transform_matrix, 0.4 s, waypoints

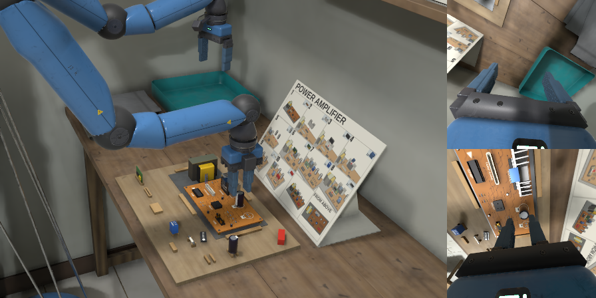R 570 -218 89, 0 0 -100, 100 1 0, 31. L 680 188 276, 0 0 -100, -29 96 0, 94. Base. Camera -13 -1243 870, 40 77 -49, 90 -44 4
right matrix: -0.012 1.000 0.004 0.570 1.000 0.012 -0.001 -0.218 -0.001 0.004 -1.000 0.089; gripper: 0.031
left matrix: -0.956 -0.293 0.001 0.680 -0.293 0.956 -0.001 0.188 0.000 -0.001 -1.000 0.276; gripper: 0.094
base: 0.000 0.000 0.000

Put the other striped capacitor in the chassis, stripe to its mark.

right matrix: -0.012 1.000 0.002 0.483 1.000 0.012 -0.001 -0.352 -0.001 0.002 -1.000 0.087; gripper: 0.034
left matrix: -0.956 -0.293 0.001 0.680 -0.293 0.956 -0.001 0.187 -0.001 -0.001 -1.000 0.276
